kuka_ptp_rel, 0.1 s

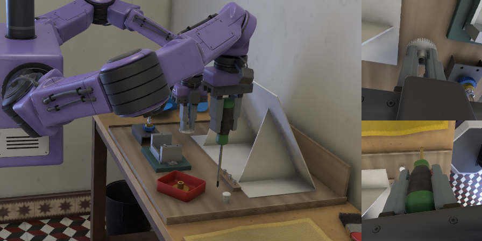R joints 132 58 67 109 -26 -117 -14, 453 -247 1074, 0 1 -100, -98 -20 0, 30. L joints 115 43 56 99 -49 -85 -13, 519 206 903, 0 0 -100, -100 -7 0, 14. Torso joints 710. Base. Camera 29 -1315 1486, 28 90 -34, 96 -27 7

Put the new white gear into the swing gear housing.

R: PTP_REL {A1 0.04, A2 0.03, A3 0.00, A4 -0.02, A5 0.05, A6 -0.06, A7 -0.01}
R: GRIP(0.0)
L: PTP_REL {A1 1.44, A2 -0.08, A3 0.25, A4 1.95, A5 0.95, A6 -0.68, A7 2.04}
L: GRIP(0.0)
